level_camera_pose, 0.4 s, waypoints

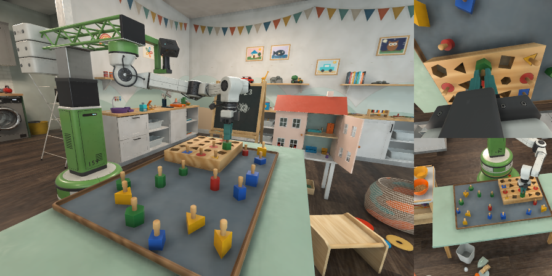R 100 196 823, 0 100 0, -39 0 -92, 12. Base. Camera 1050, 1 24 97, 100 -3 0
R525549456500600500461500408012 B500500500

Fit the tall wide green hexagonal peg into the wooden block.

R525556456500600500461500408000
